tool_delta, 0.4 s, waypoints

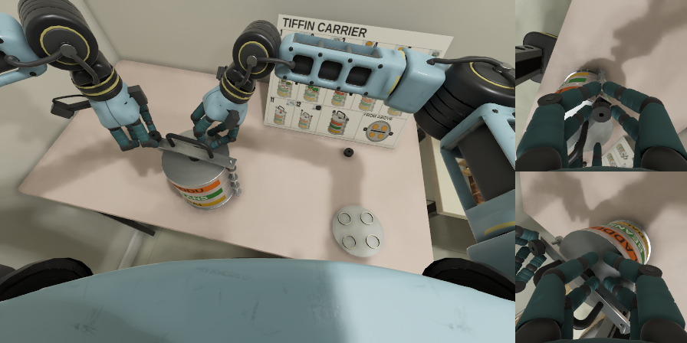R -111 400 290, -51 85 -12, 83 52 20, 4, tips 19 -10 131, 19 10 131, -19 10 131, -19 -10 132. L -244 381 274, 0 100 0, -31 0 95, 0, tips 19 9 128, 19 -8 127, -19 -18 131, -19 19 131. Base. Head 0 63. Camera 575, 0 89 45, 100 0 0

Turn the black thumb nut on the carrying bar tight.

R500502504500500500509t500500500i500509503m500510503r500500499 L490517500500500622515t500507503i500492504m500502501r500496500 B500500500 E500499
